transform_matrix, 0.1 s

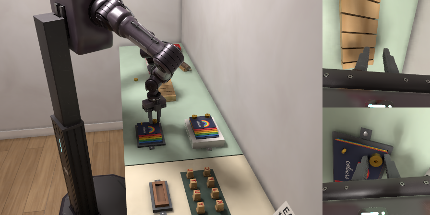R 248 -250 45, 0 0 -100, 99 -16 0, 33. L 496 -14 125, 52 -8 -85, 76 -41 50, 28. Base. Camera -513 -1357 913, 51 70 -51, 80 -59 -2
right matrix: 0.165 0.986 -0.001 0.248 0.986 -0.165 0.000 -0.250 0.000 -0.001 -1.000 0.045; gripper: 0.033
left matrix: 0.388 0.760 0.522 0.496 0.908 -0.412 -0.075 -0.014 0.158 0.503 -0.850 0.125; gripper: 0.028
base: 0.000 0.000 0.000

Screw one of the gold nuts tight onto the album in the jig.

right matrix: -0.309 0.951 -0.002 0.249 0.951 0.309 0.000 -0.251 0.001 -0.002 -1.000 0.045
